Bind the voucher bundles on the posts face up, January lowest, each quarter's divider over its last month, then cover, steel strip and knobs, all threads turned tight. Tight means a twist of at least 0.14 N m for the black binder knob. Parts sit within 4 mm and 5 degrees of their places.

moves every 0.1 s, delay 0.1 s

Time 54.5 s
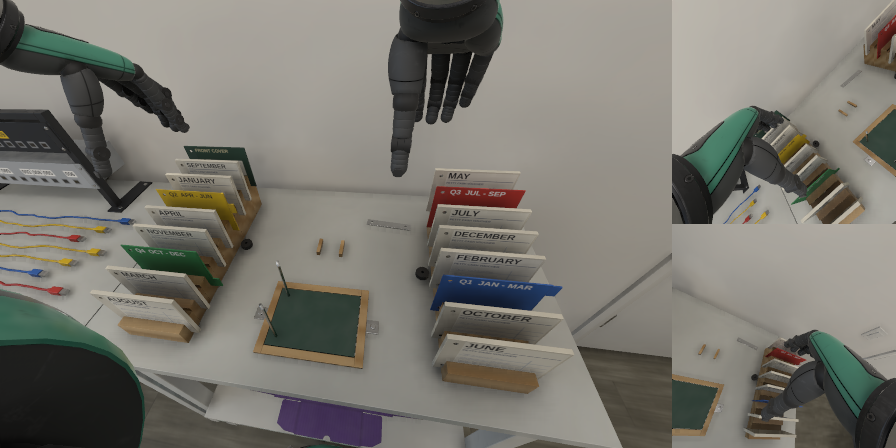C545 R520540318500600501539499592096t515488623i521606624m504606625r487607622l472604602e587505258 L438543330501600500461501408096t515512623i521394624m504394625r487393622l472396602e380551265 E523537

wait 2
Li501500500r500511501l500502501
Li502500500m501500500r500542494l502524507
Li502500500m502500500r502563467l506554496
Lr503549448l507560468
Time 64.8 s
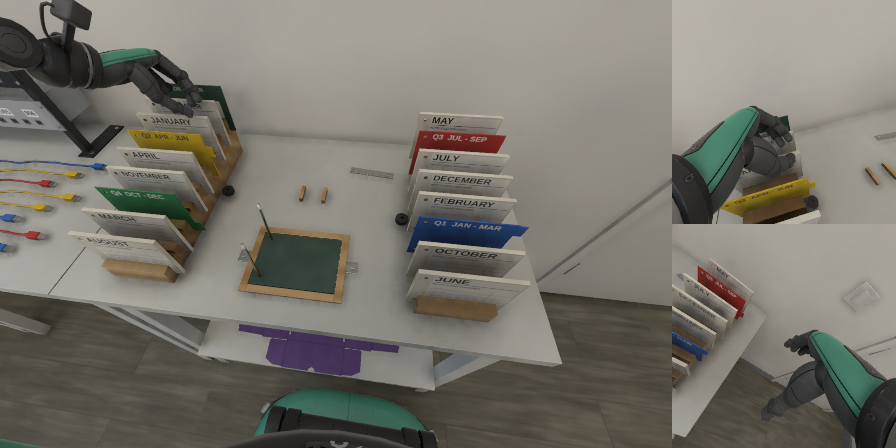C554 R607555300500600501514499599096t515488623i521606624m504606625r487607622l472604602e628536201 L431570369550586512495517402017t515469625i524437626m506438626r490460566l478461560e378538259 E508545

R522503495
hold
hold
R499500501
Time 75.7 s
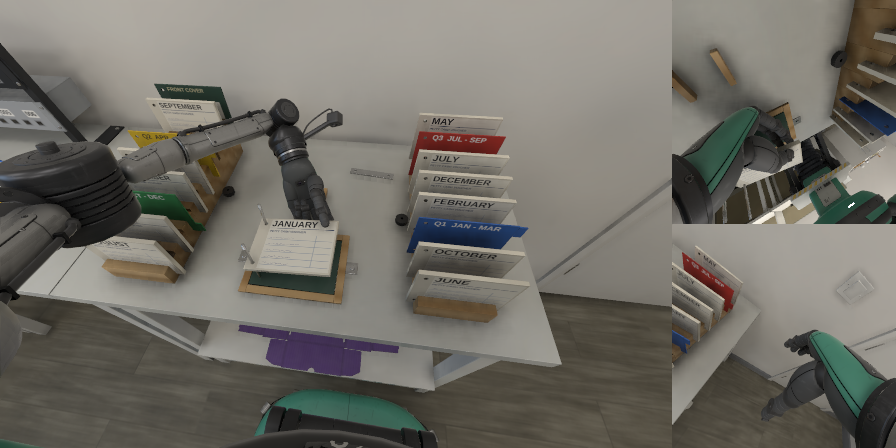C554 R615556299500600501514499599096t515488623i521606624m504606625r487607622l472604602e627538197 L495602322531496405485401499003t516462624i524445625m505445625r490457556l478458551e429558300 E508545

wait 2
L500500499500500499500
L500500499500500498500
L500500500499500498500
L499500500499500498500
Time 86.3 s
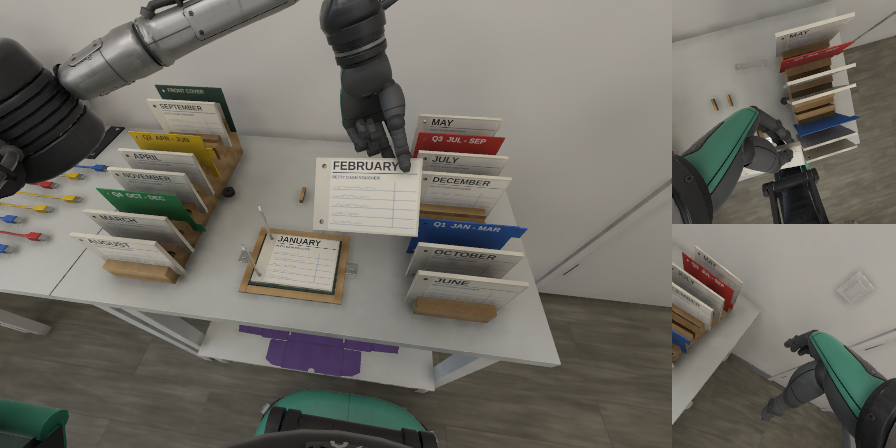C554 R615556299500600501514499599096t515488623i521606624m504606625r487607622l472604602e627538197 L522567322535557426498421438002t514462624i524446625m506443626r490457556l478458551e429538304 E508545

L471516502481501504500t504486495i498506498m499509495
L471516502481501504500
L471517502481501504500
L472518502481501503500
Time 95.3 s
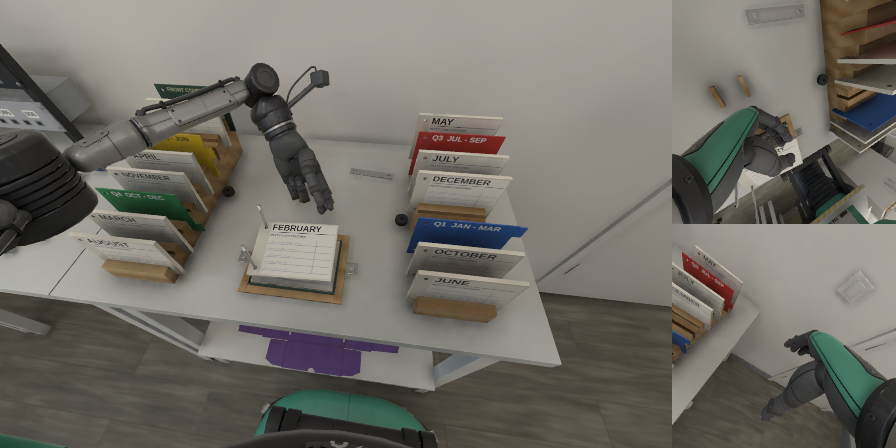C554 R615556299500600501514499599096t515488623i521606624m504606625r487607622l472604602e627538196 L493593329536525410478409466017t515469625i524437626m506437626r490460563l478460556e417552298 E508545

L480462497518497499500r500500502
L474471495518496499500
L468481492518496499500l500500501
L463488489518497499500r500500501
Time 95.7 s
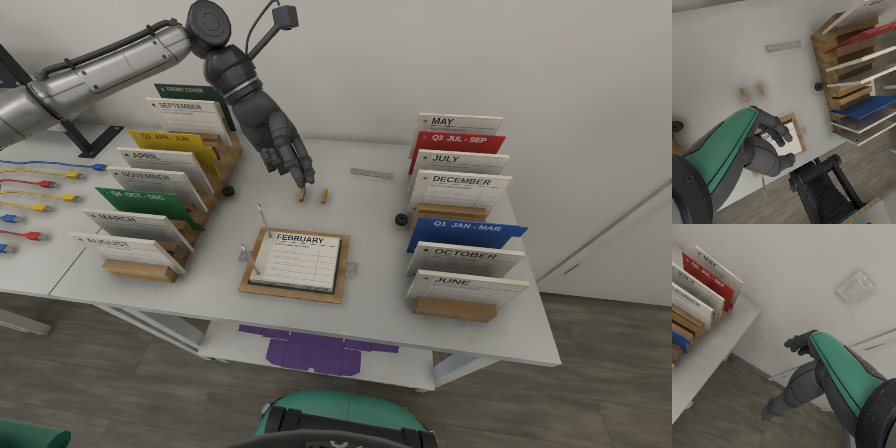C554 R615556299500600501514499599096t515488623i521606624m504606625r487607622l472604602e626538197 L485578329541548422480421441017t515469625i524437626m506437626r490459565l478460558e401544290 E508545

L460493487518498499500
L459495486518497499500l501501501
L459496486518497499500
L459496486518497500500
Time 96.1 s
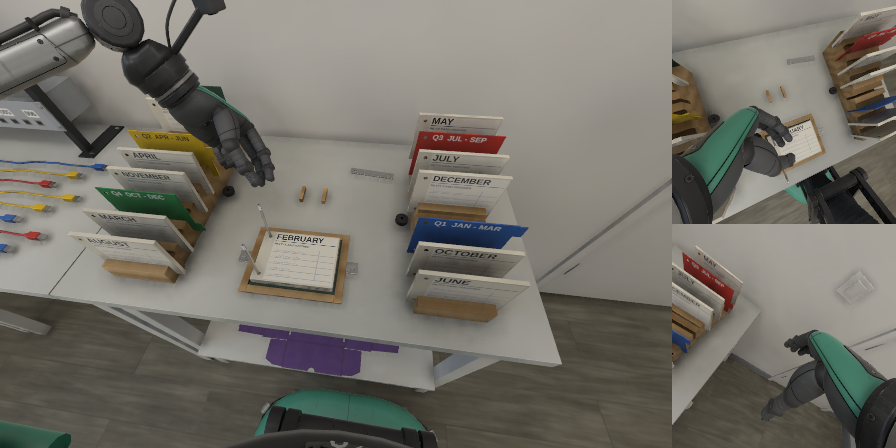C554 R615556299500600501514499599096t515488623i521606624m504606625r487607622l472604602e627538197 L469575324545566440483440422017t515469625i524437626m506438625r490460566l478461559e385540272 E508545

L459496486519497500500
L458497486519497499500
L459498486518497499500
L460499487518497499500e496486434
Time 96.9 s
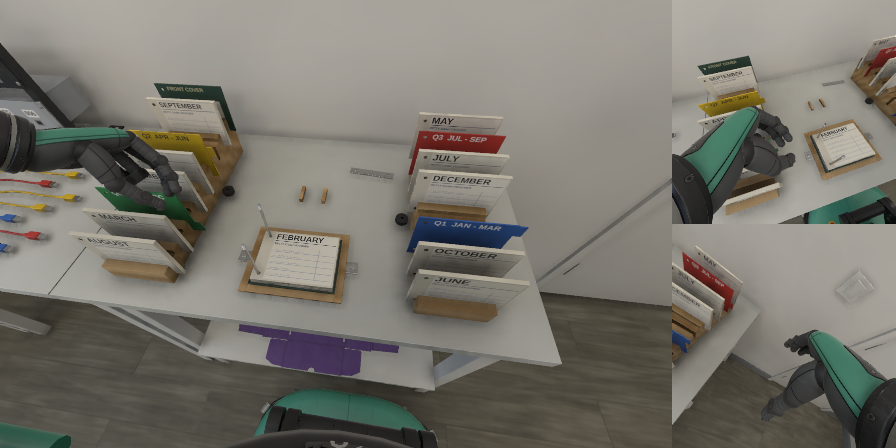C554 R615556299500600501514499599096t515488623i521606624m504606625r487607622l472604602e627538197 L436575316549586487491490401017t515469625i524437626m506438625r490460566l479461560e375528221 E508545

L475518500517497499500
L480515501514497500500
L488509501
hold
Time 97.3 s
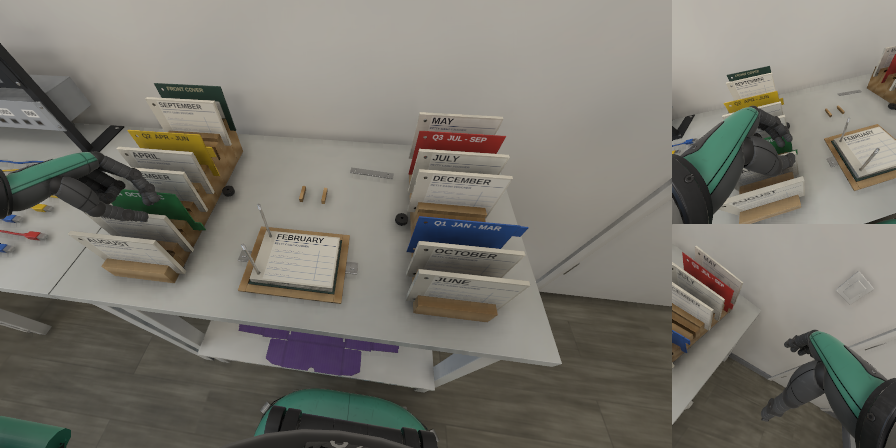C554 R615556299500600501514499599096t515488623i521606624m504606625r487607622l472604602e627538197 L425582317550586510496514401017t515469625i524437626m506438625r490460566l479461560e378529208 E508545

L500500500500500500500
hold
L500500500
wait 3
L500507500
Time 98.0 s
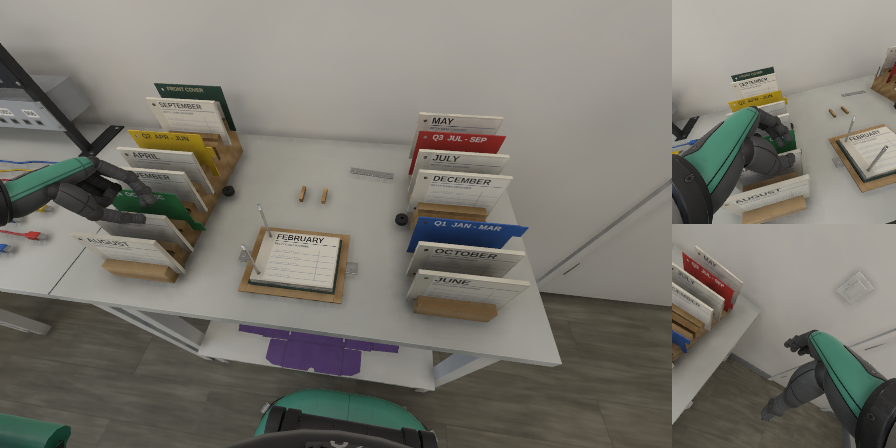C554 R615556299500600501514499599096t515488623i521606624m504606625r487607622l472604602e627538197 L424583317550586512496516401017t515469625i524437626m506438625r490460566l479461560e379529207 E508545

L499514501
L499518501
L499516501
L499510500
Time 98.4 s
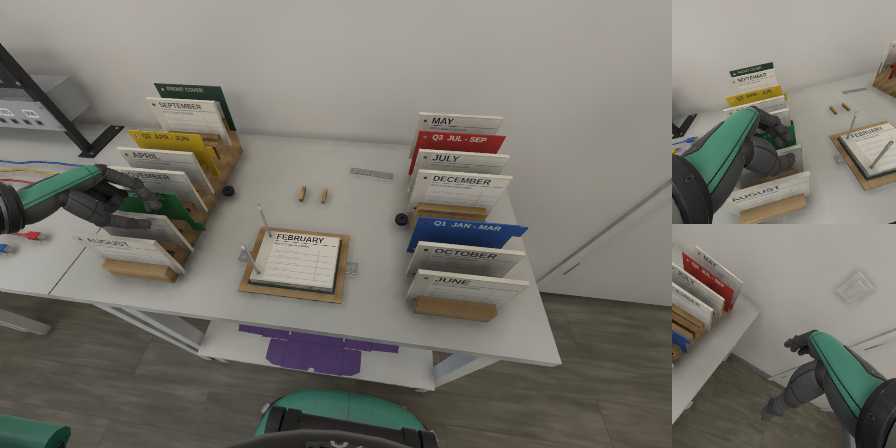C554 R615556299500600501514499599096t515488623i521606624m504606625r487607622l472604602e627538197 L423588317550586512496516401017t515469625i524437626m506438625r490460566l479461560e378530209 E508545

L500503500501500501500
hold
Lt500496500i500504500m500503500
Lt500494500i500506500m500505500
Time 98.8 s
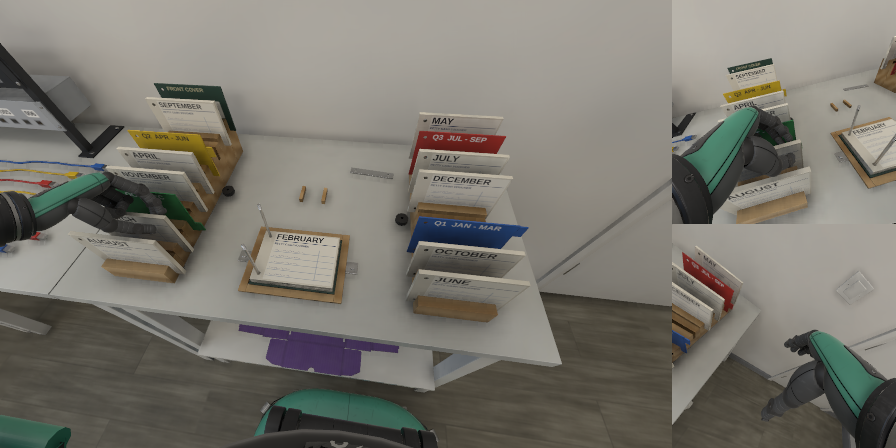C554 R615556299500600501514499599096t515488623i521606624m504606625r487607622l472604602e627538197 L423590317549586513496517402017t515469625i524437626m506438625r490460566l479461560e378530209 E508545

Lt500494500i500506500m500506500
Lt500494500i500506500m500506500
Lt500494500i500506500m500506500
Lt500496499i499502499m500502499
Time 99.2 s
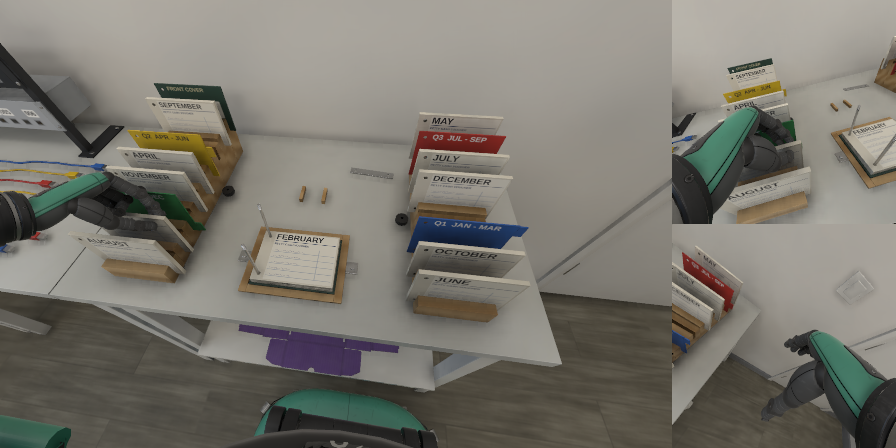C554 R615556299500600501514499599096t515488623i521606624m504606625r487607622l472604602e627538197 L423590317549586513496517402005t515463625i524443626m506443626r490460566l479461560e378530209 E508545

Lt501490496i498504498m500503497r500500498l500500498
Lt502485494i498506497m499506496r500500497
Lt502484494i499508497m499507496r500500497l501500497
L500500500r500500497
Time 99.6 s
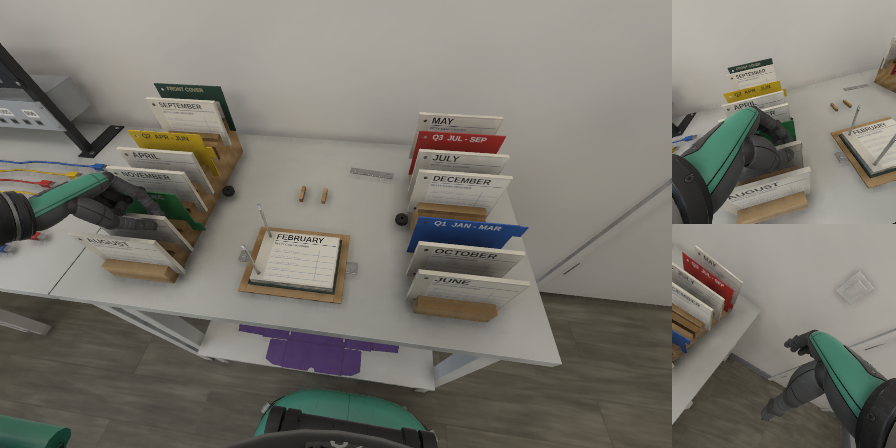C554 R615556299500600501514499599096t515488623i521606624m504606625r487607622l472604602e627538197 L423590317549586513496517402003t515462625i523444626m506444625r490460564l479461558e378530209 E508545

Lt502486495r500500497l501499497
Lr500500497
hold
L500500500r500500497l500500498
L500498500
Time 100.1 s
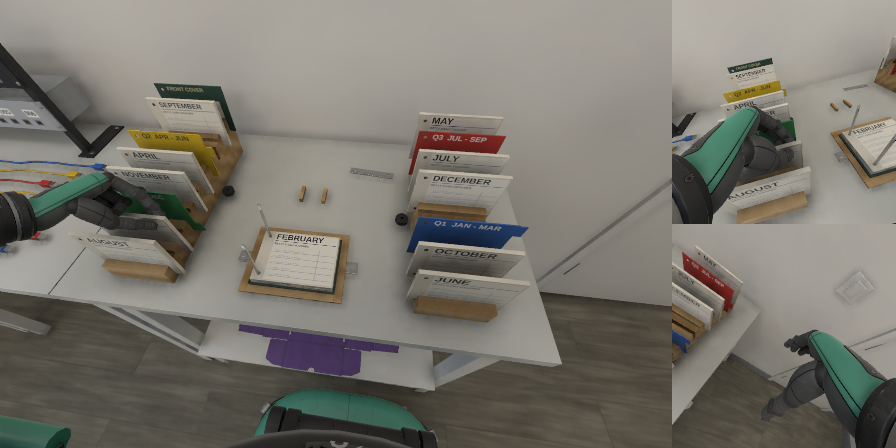C554 R615556299500600501514499599096t515488623i521606624m504606625r487607622l472604602e627538197 L423591317549586513496517402003t515462625i524444626m506444625r490460560l479460555e378530209 E508545

L500486499
L500472499499500500500r500499498l500499498e503501492
L500460500496500500500
L500453501493500501500
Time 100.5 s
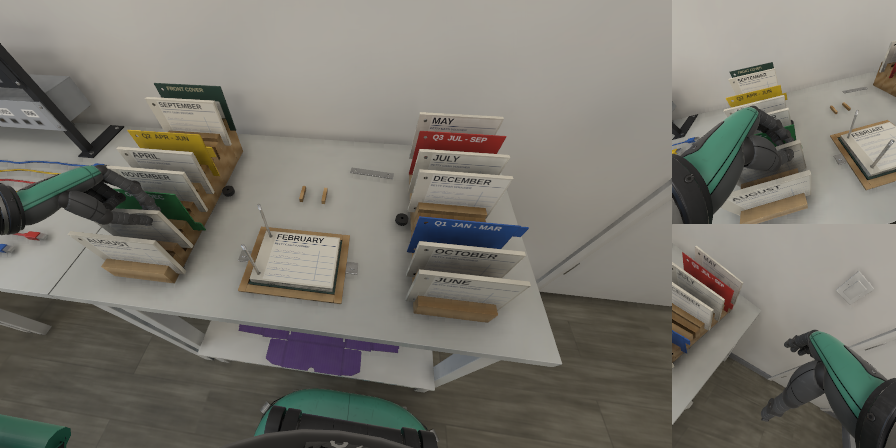C554 R615556299500600501514499599096t515488623i521606624m504606625r487607622l472604602e627538196 L423585317549586512496516401003t515462625i524445626m506444625r491460558l479460552e378530207 E508545

L503451502489501502500r499499499l500499499
L508454503485501503500
L516467503482501503500
L523482504481500503500i498507497r500498499
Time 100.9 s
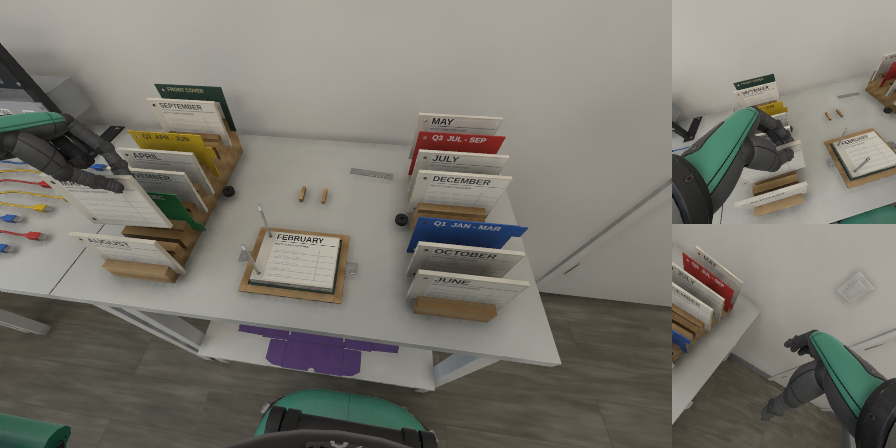C554 R615556299500600501514499599096t515488623i521606624m504606625r487607622l472604602e627538197 L425566317547588499495501400002t515462625i524445626m506444625r490458556l478459551e377527212 E508545

L529495505481500503500
L532501505481501503500
L533505505481501504500
L533506505481501504500
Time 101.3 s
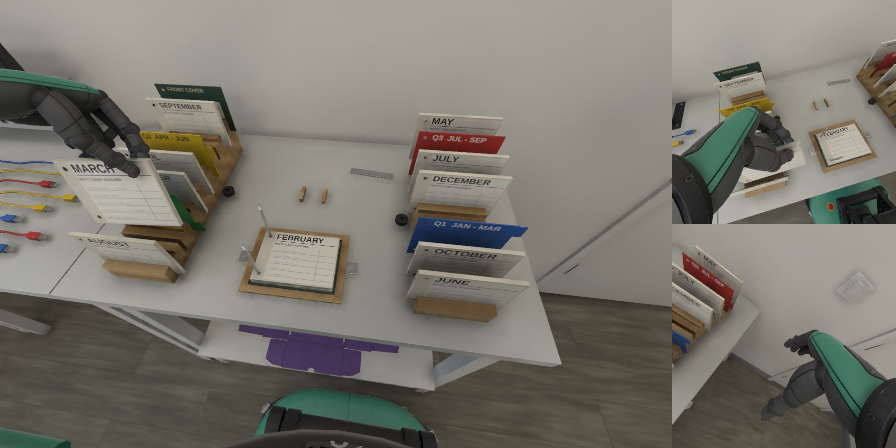C554 R615556299500600501514499599096t515488623i521606624m504606625r487607622l472604602e627538197 L436562318544586474495474404002t515462625i524445625m506444625r490457556l478458551e374528232 E508545

L533506505480501503500
L533506504480501503500
L534507504481501504500
L534508504481501504500e524513551
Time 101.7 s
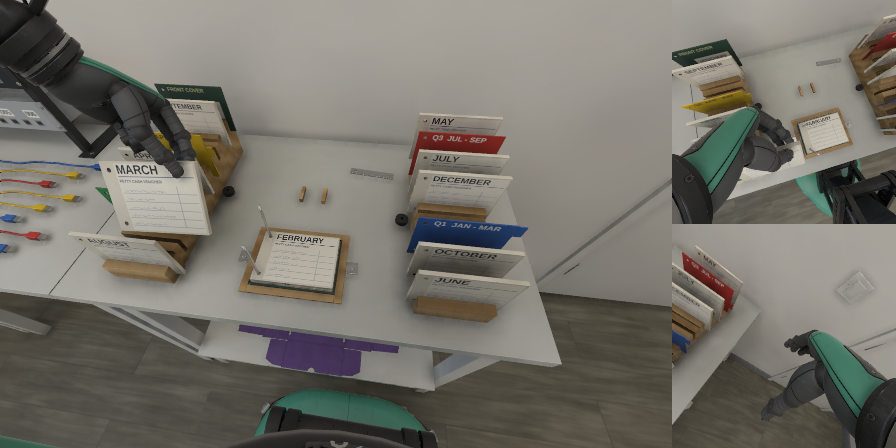C554 R615556299500600501514499599096t515488623i521606624m504606625r487607622l472604602e627538197 L450564319540577450495447415002t514462625i524445625m506444625r490457556l478458551e378536257 E508545

L533509504481500504500
L532509504481500504500
L532511503481501503500
L532513503481501503500
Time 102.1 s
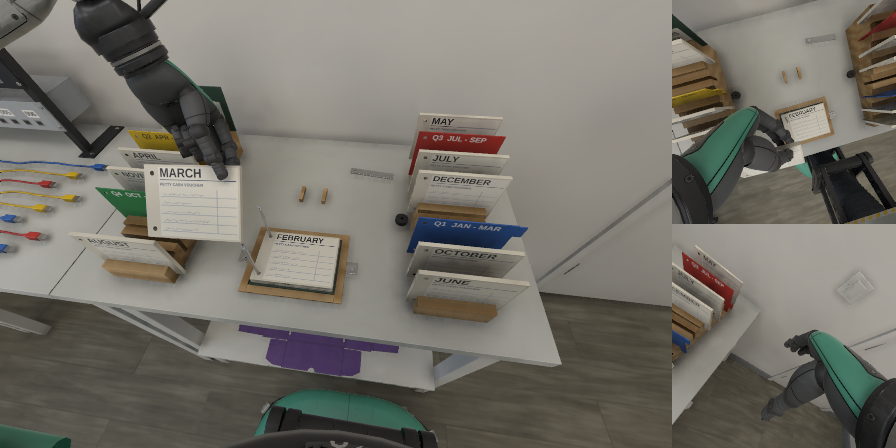C554 R615556299500600501514499599096t515488623i521606624m504606625r487607622l472604602e627538197 L464567320536562430498426433002t514462625i524446625m506444625r490457556l478458551e389541277 E508545

L531515503481500503500
L531515503481500503500
L530517503481500503500
L530518503481500503500e536506523
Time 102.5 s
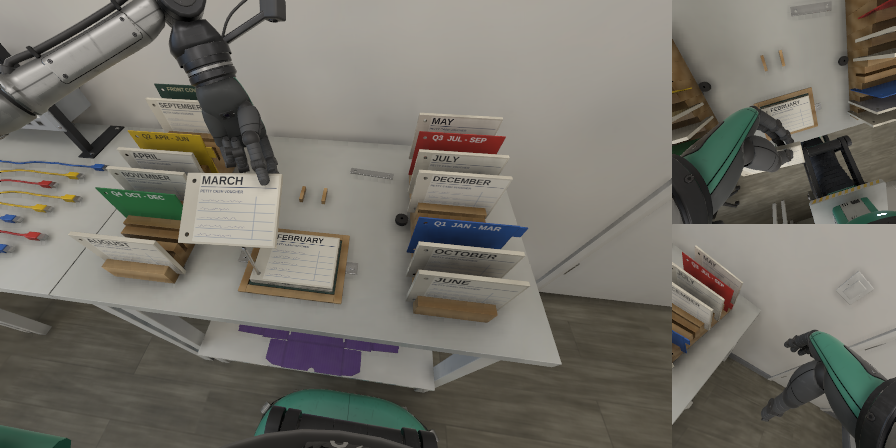C554 R615556299500600501514499599096t515488623i521606624m504606625r487607622l472604602e627538197 L477573321533541415501410457002t514462625i524446625m506443625r490457556l478458551e403546290 E508545

L530518502481500504500e537502521
L530517502482501504500e538500518
L526515502484501503500e536501515
L521513501487500502500e531504510
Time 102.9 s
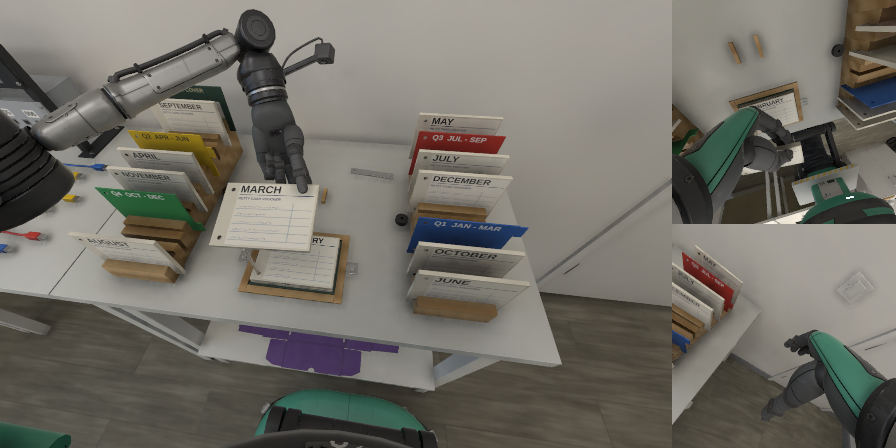C554 R615556299500600501514499599096t515488623i521606624m504606625r487607622l472604602e627538196 L489579321531517406505402483002t514462625i524446625m506443625r490457556l478458551e418548299 E508545

L512507501492499501500e519504505
Le507501502
L500500499
hold
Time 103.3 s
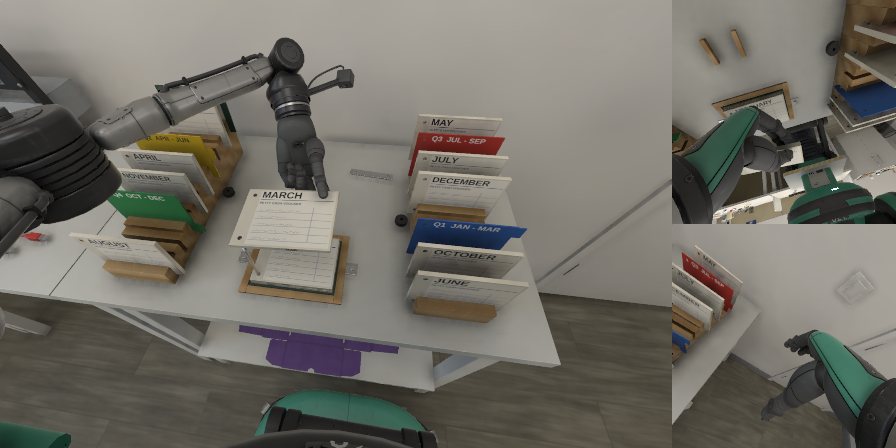C554 R615556299500600501514499599096t515488623i521606624m504606625r487607622l472604602e626538197 L495583322531505405507400496002t514462625i524446625m506443625r490457556l478458551e427549302 E508545

hold
Lt504485494i499505498
hold
hold
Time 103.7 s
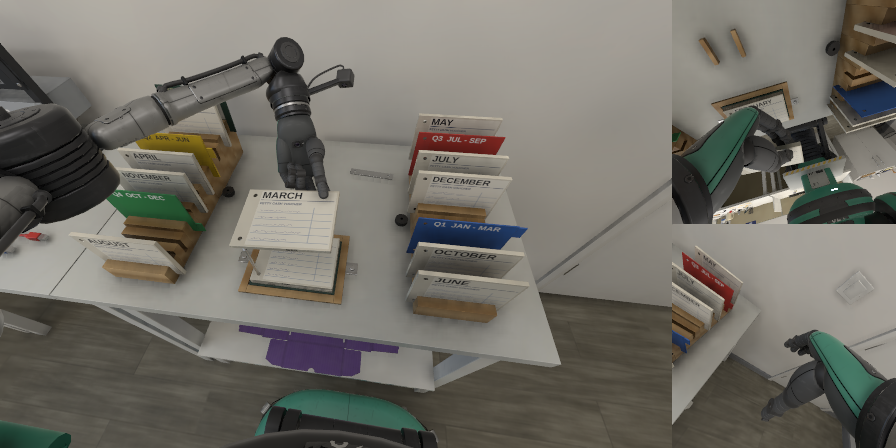C554 R615556299500600501514499599096t515488623i521606624m504606625r487607622l472604602e626538197 L495583322531506405507400496002t514462624i524446625m506443625r490457556l478458551e427549302 E508545

L499503500498501501500
L499506500496501502500e506499502
L499508501495500502500e507498502
L499507501496500502500e506499502
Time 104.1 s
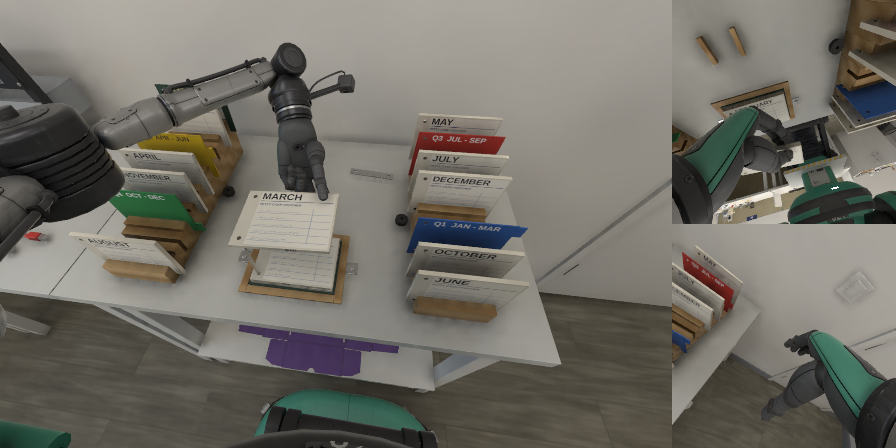C554 R615556299500600501514499599096t515488623i521606624m504606625r487607622l472604602e627538197 L495584322530503405508400499002t514462624i524446625m506443625r490457556l478458551e428549303 E508545

L499507500e505501501
L500508499499500501500e502503500
L500507500e501503499
L500508500500499500500e500503499
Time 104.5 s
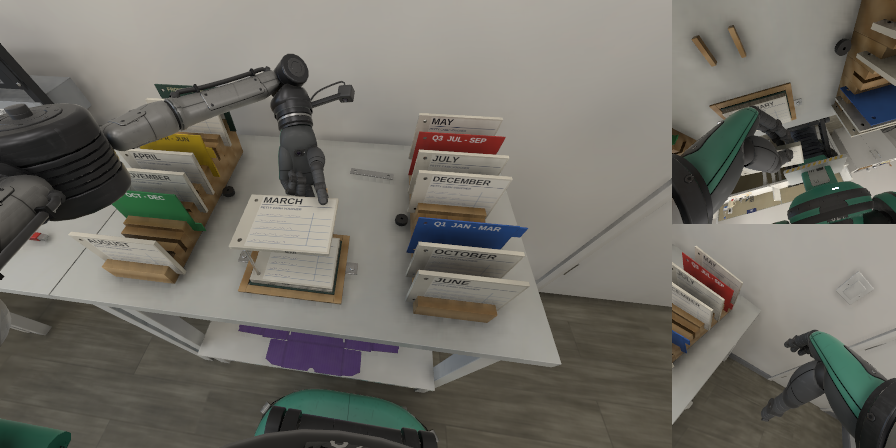C554 R615556299500600501514499599096t515488623i521606624m504606625r487607622l472604602e627538197 L495587322530500405510400503002t514462624i524446625m506443625r490457556l478458551e430549303 E508545

L499507500500498500500
L499508500
L499508499500499500500
L500508499
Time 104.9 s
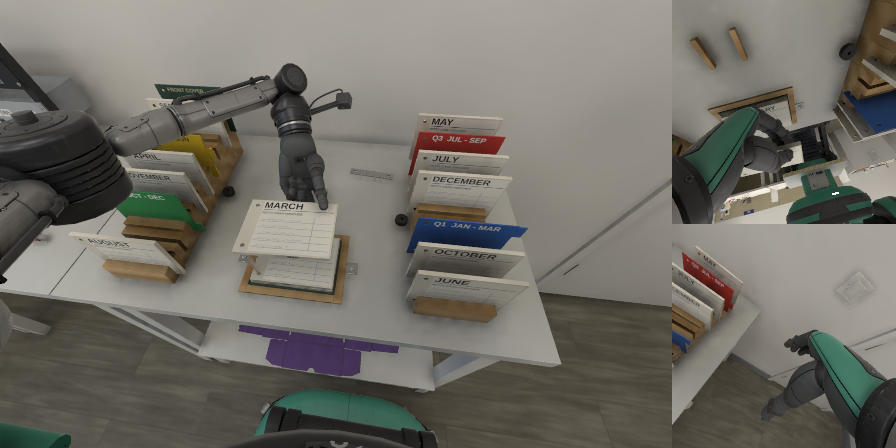C554 R615556299500600501514499599096t515488623i521606624m504606625r487607622l472604602e627538197 L495591322532500405509400503002t514462624i524446625m506443625r490457556l478458551e430551303 E508545

L500505500500501500500
L501502500500502500500
L501501500500502500500
L500500500500502500500
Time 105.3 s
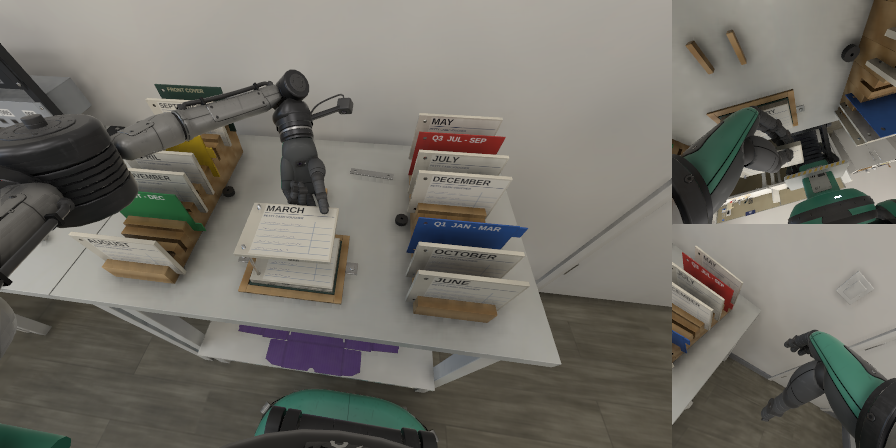C554 R615556299500600501514499599096t515488623i521606624m504606625r487607622l472604602e627538197 L495593322531500405509400503003t514462624i524446625m506443625r490457556l478458551e431552303 E508545

L500500500
hold
hold
L500503500
L500507500
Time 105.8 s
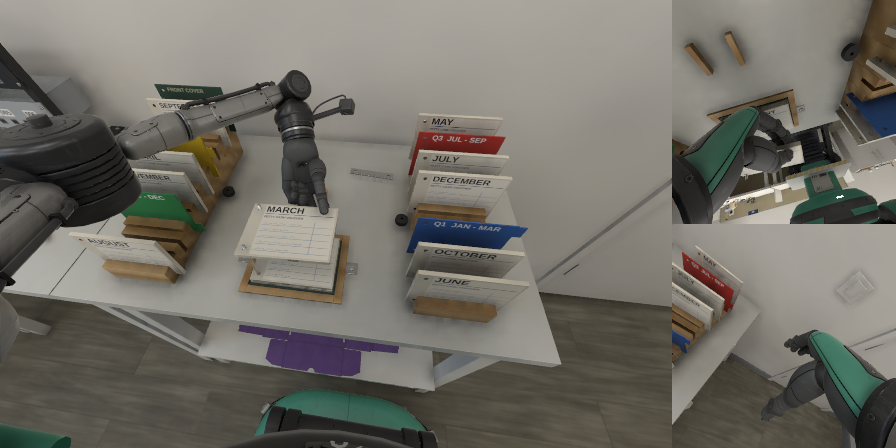C554 R615556299500600501514499599096t515488623i521606624m504606625r487607622l472604602e627538197 L495593322529500404509400502002t514462624i524446625m506443625r490457556l478458551e432552303 E508545

L500511500
L499513499
L499514499
L500513500500500499500
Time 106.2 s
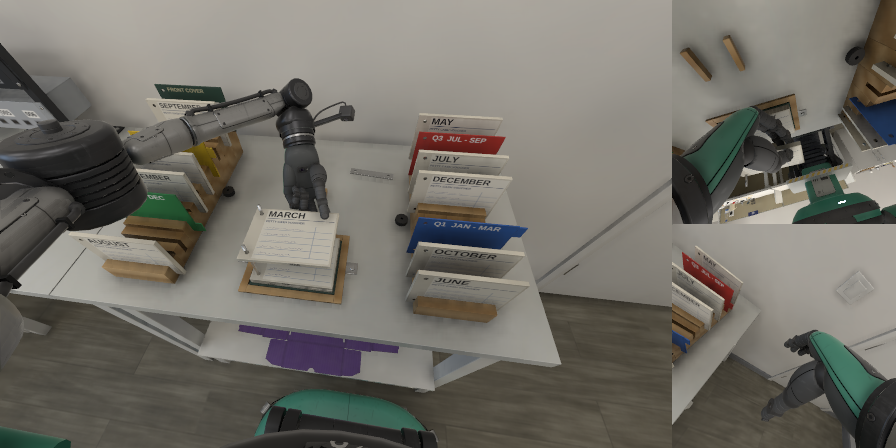C554 R615556299500600501514499599096t515488623i521606624m504606625r487607622l472604602e626538197 L495597322529500404509400502002t514462624i524446625m506443625r490457556l478458551e433554303 E508545

L500510500499500494500
L500508499498500490500
L500505499498500489500
L500502500499500490500
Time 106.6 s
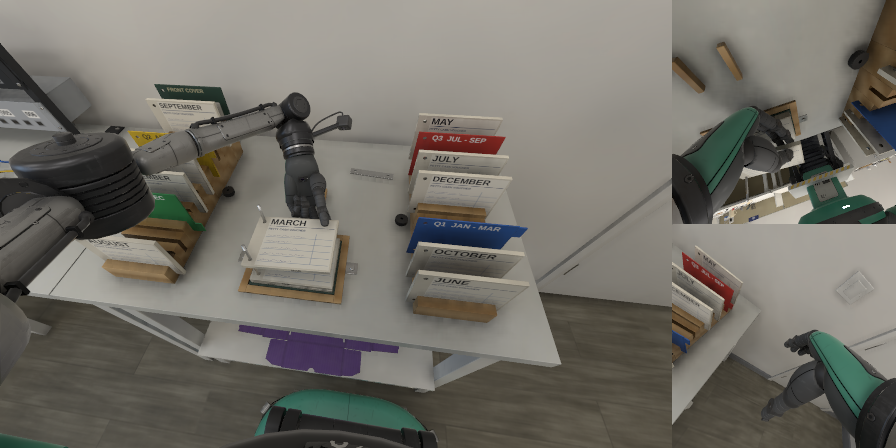C554 R615556299500600501514499599096t515488623i521606624m504606625r487607622l472604602e626538197 L495602322529497404502400504002t515462624i524445625m506444625r490457556l478458551e434557302 E508545

hold
L500499500500500498500
hold
hold
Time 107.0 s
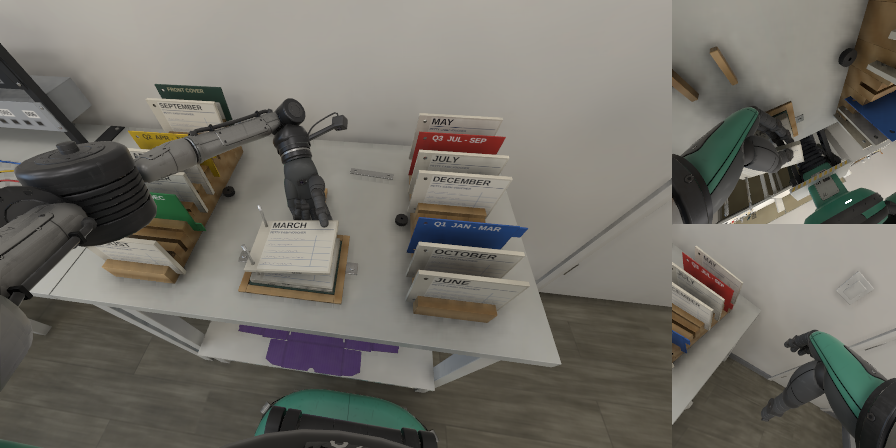C554 R615556299500600501514499599096t515488623i521606624m504606625r487607622l472604602e627538197 L495602322529493404492400505002t515462624i524445625m506444625r490457556l478458551e433559301 E508545

Lt503488497i499504499m500506498
L500500500t501496499i499501500m500502499
Lt500501500i500499500m500499500
Li500499500m500499500
Lt500501500i500498500m500498500
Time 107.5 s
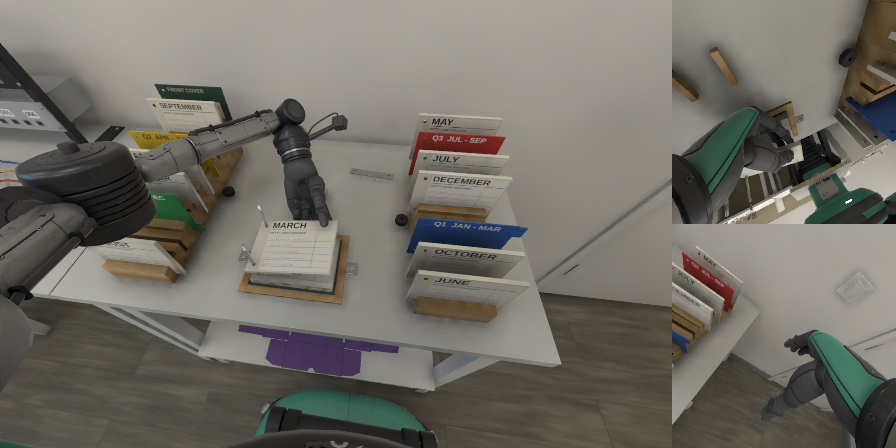C554 R615556299500600501514499599096t515488623i521606624m504606625r487607622l472604602e627538197 L495602322529493404492400505005t514464625i524444625m506442625r490457556l478458551e434559301 E508545

Lt500502500i500497500m500498500
Lt500505500i500495500m500495500r500501501l500501501
Li500495500m500495500r500501502
Lt501503500r500502506l500501504
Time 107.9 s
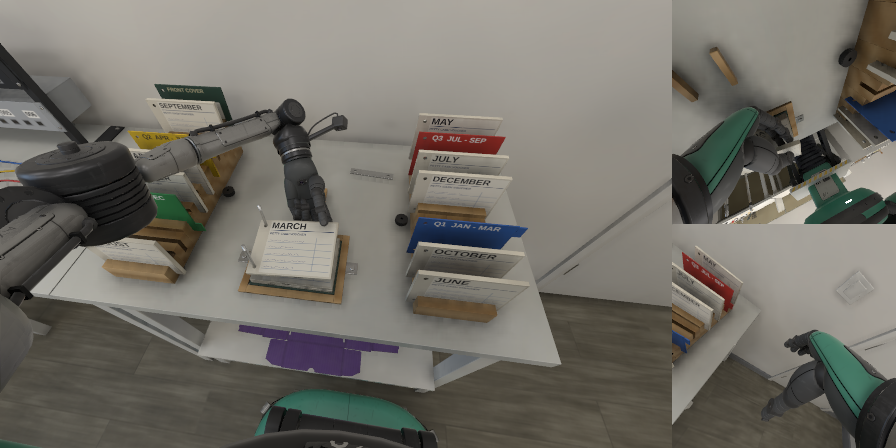C554 R615556299500600501514499599096t515488623i521606624m504606625r487607622l472604602e627538197 L495602322529493404492400505013t514467625i524440625m506438625r490457556l478459551e434559301 E508545

Lm500499500r500501504l500501504
Lr500501507l501501506
L500500501r500501505
L500499502501500499500r500501503l501501504
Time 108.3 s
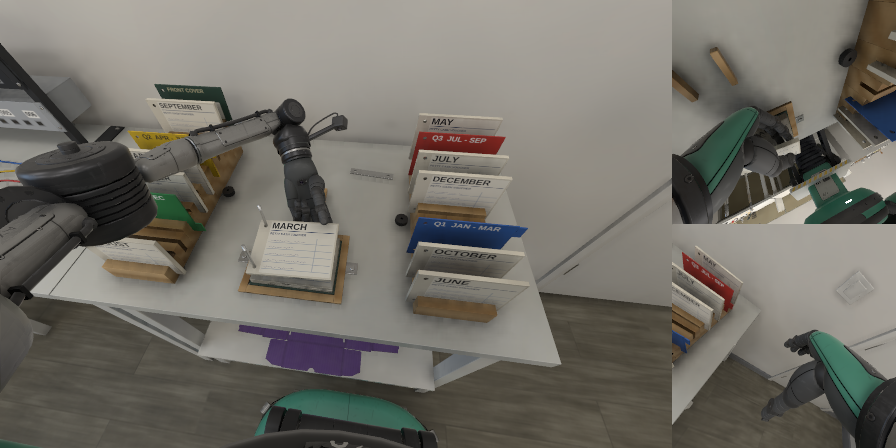C554 R615556299500600501514499599096t515488623i521606624m504606625r487607622l472604602e627538197 L495602322529493404492400505017t515469625i524437625m506436626r490459563l479461557e434559301 E508545

L501498508507500499500r500500502l500500502
L502496514514500498500l500500501
L503492516518500497500e489484503
L504486514519499497500m500501500
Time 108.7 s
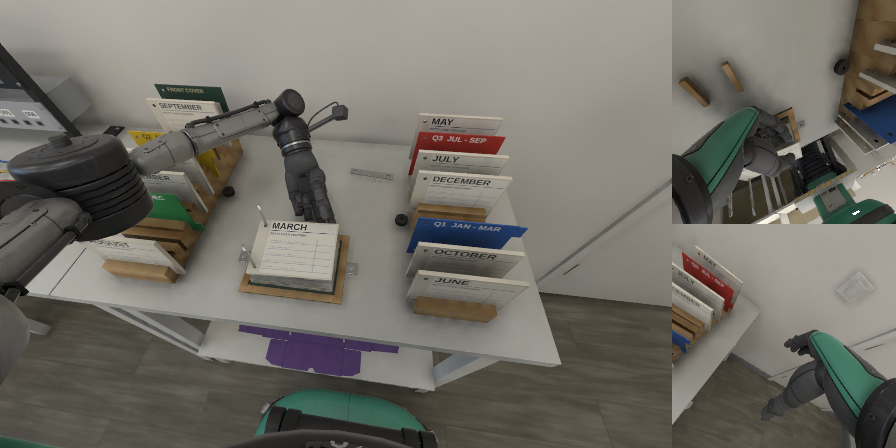C554 R615556299500600501514499599096t515488623i521606624m504606625r487607622l472604602e627538196 L495602326528505404490401492018t515469625i524437625m506435626r490460566l479461560e433557302 E508545

L507473507519498498500
L511461501519497498500m500501500
L513455497519497498500
L514456495519497497500t500499500
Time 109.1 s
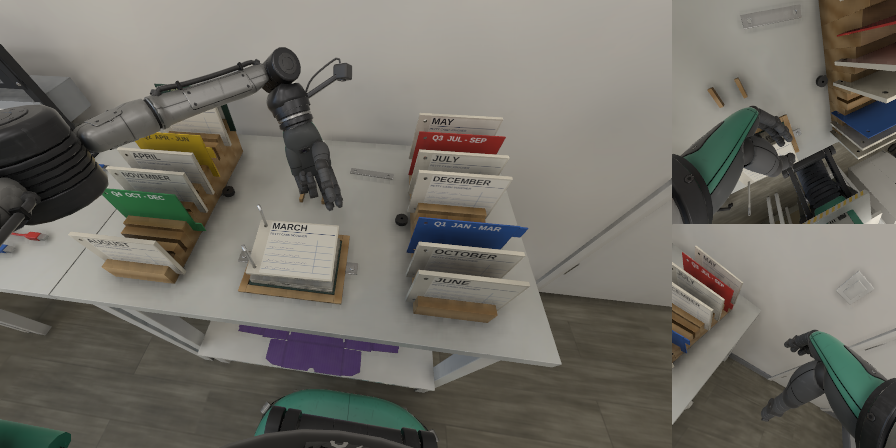C554 R615556299500600501514499599096t515488623i521606624m504606625r487607622l472604602e627538196 L499590329532530410488407465017t515469625i524437625m506437626r490459566l479461560e424549301 E508545

L518463493519498497500i500502500m500502500e484479496
L520472492517498498500
L514484495510498499500i500501500
L505494498504499499500
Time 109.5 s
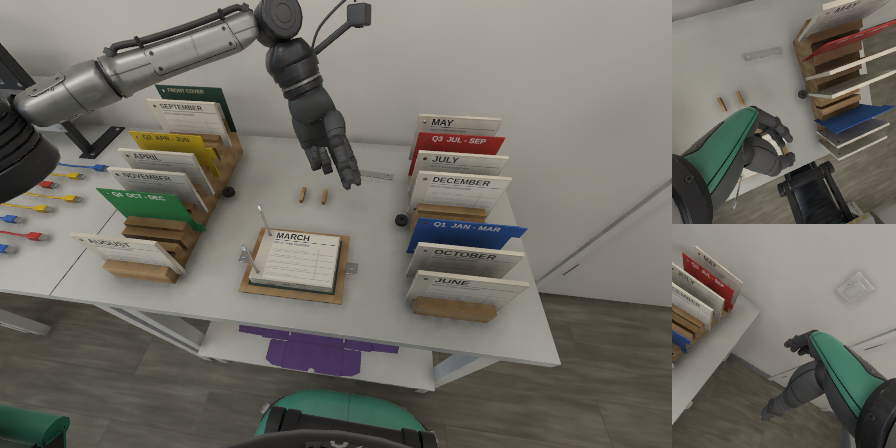C554 R615556299500600501514499599096t515488623i521606624m504606625r487607622l472604602e627538197 L506577327535551422487420442014t515468625i524439625m506438626r490459566l479461560e417541300 E508545

hold
hold
L512496494507499500500
L526492488515498499500
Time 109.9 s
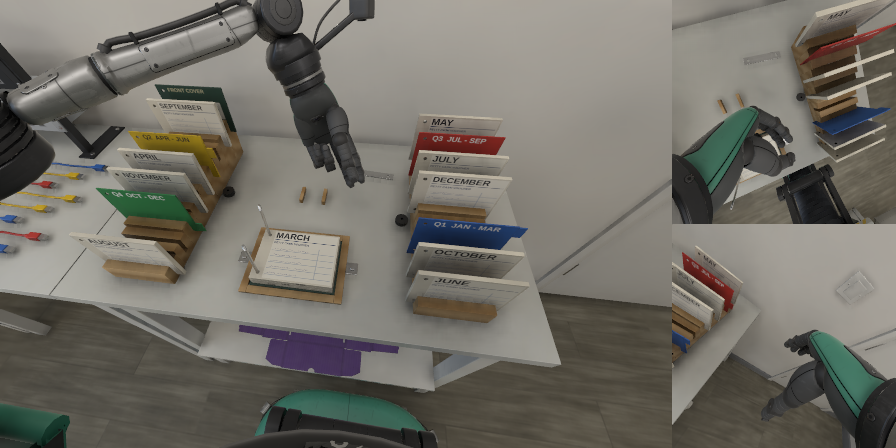C554 R615556299500600501514499599096t515488623i521606624m504606625r487607622l472604602e627538196 L507577327536553423487421440014t515468625i524439625m506439626r490459566l479461560e417540300 E508545

L534491485519498498500
L534493484519498498500
L534494484519497498500e509488504
L534494484519497497500e512487505
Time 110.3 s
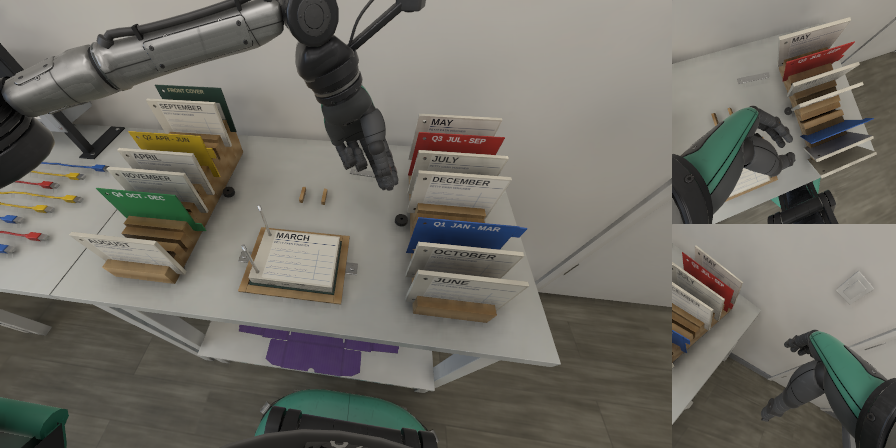C554 R615556299500600501514499599096t515488623i521606624m504606625r487607622l472604602e626538197 L521574322539570441488440421014t515468625i524439625m506439626r490459566l479461560e418537301 E508545

L534494484519498497500e517488506
L534495484519498497500e521489507
L535496484519497498500
L535498485519497498500
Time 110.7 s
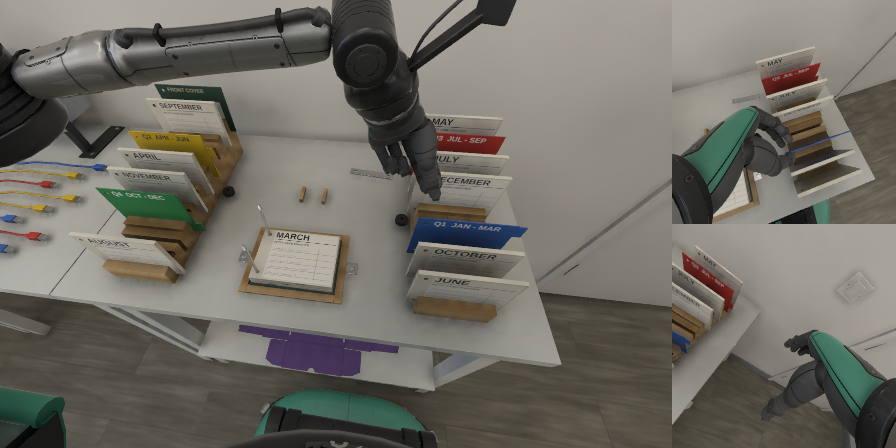C554 R615556299500600501514499599096t515488623i521606624m504606625r487607622l472604602e627538197 L536572316544582464489465407014t515468625i524439625m506439626r490459566l479461560e425531303 E508545

L534501486519497498500
L533506487519497497500
L532512489519497497500
L531516492519498497500e541501501
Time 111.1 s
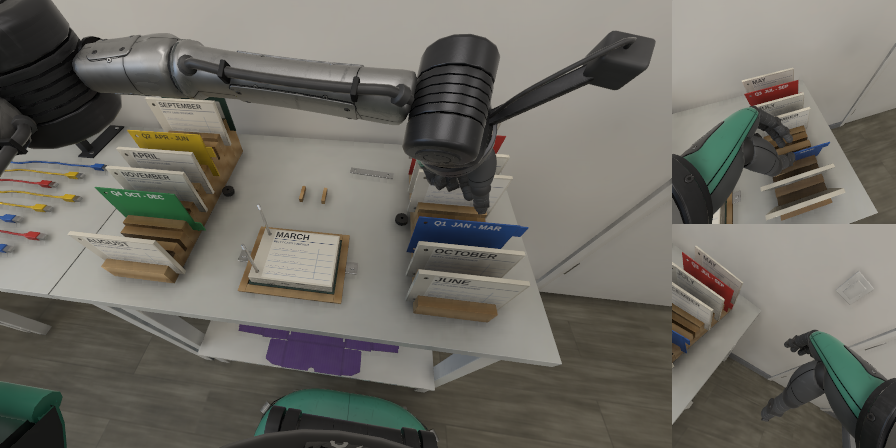C554 R615556299500600501514499599096t515488623i521606624m504606625r487607622l472604602e627538197 L550574311547587489492491401014t515468625i524439625m506439626r490459566l479461560e439528306 E508545

L528517493517498498500e539502499
L523514494514498498500e533504498
L514509496508499498500e520504498
hold
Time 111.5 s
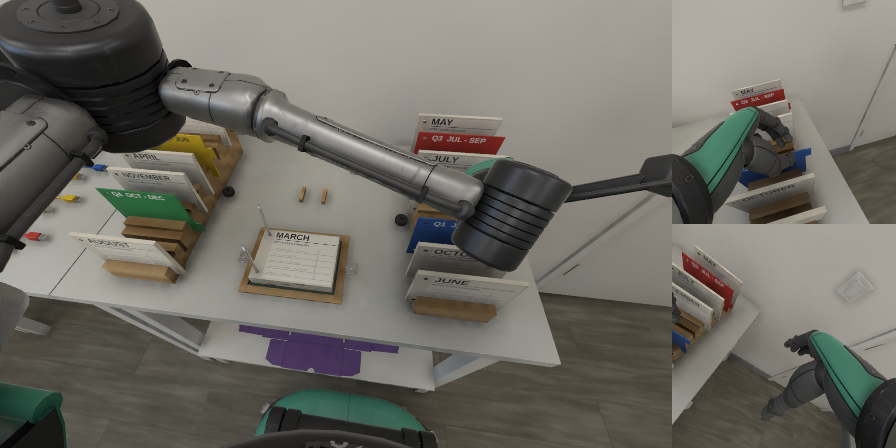C554 R615556299500600501514499599096t515488623i521606624m504606625r487607622l472604602e626538197 L561581309550586509495513401014t515468625i524439625m506439626r490459566l479461560e455530306 E508545

L499500501501500500500
hold
hold
hold
L501507499
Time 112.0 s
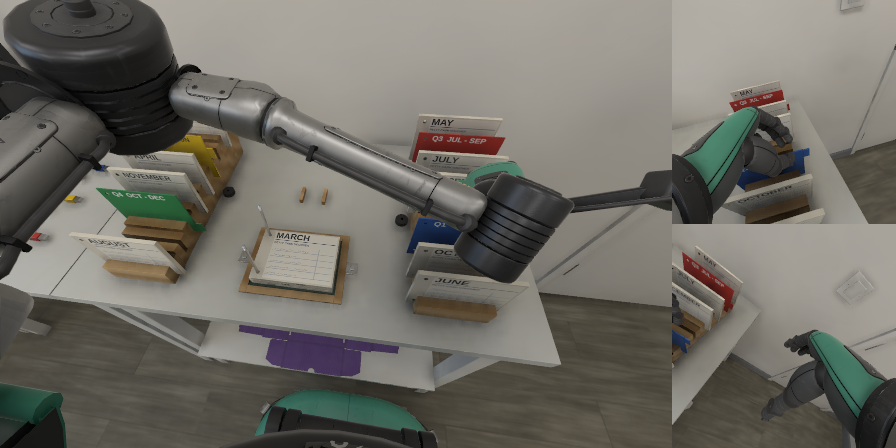C554 R615556299500600501514499599096t515488623i521606624m504606625r487607622l472604602e627538197 L562581309550586511495515401014t515468625i524439625m506439626r490459566l479461560e457530306 E508545

L501514500
L501518500
L500516500501499500500
L500510499
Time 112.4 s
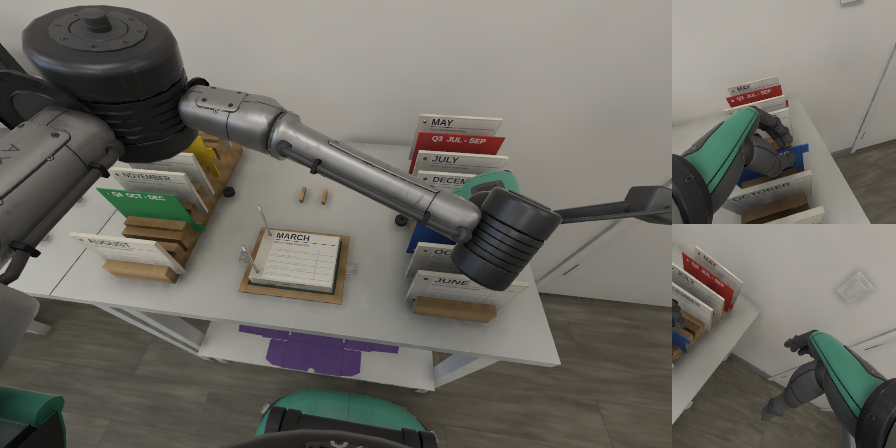C554 R615556299500600501514499599096t515488623i521606624m504606625r487607622l472604602e627538197 L562586309550586511495515401014t515468625i524439625m506439626r490459566l479461560e458533306 E508545

L500504500500500500500
hold
Lt500497500i500503500m500503500
Lt500495500i500505500m500505500
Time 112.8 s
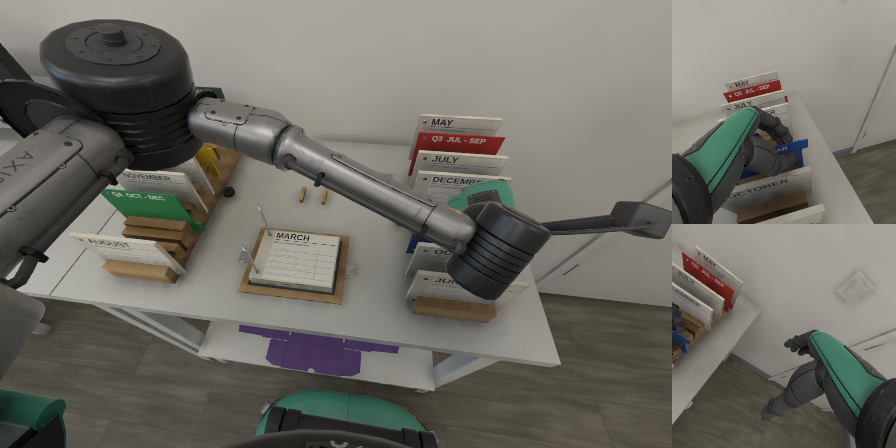C554 R615556299500600501514499599096t515488623i521606624m504606625r487607622l472604602e626538197 L562589309550586511496515401014t515468625i524439625m506439626r490459566l479461560e458535306 E508545

Lt500494500i500505500m500506500
Lt500495500i500505500m500506500
Lt500495500i500505500m500506500
Li500504500m500502500
